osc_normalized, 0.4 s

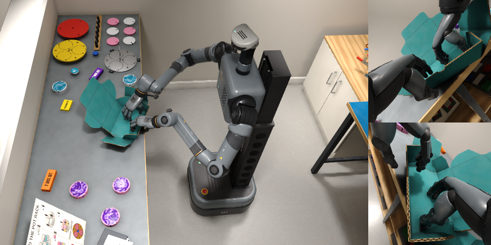R 583 -90 869, 1 1 -100, 82 58 1, 58, tips 16 7 123, 27 82 125, 6 82 124, -16 83 121. L 554 25 898, 30 -11 -95, -89 32 -31, 45, tips 17 -16 124, 26 -77 125, 6 -78 125, -15 -78 121. Base. Camera 523 1169 2408, -11 -61 -79, -99 11 5

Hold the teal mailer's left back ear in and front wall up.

[0.000, 0.000, 0.000, 0.000, 0.000, 0.000, -0.15, 0.000, -0.008, -0.001, 0.000, 0.006, -0.007, 0.000, 0.000, 0.000, 0.000, 0.000, 0.000, 0.000, 0.000, 0.000, 0.000, 0.000, 0.000, 0.40, 0.000, -0.042, 0.000, -0.009, 0.046, 0.000, 0.000, 0.044, 0.000, 0.002, 0.043, 0.000, 0.000, 0.000, 0.000]
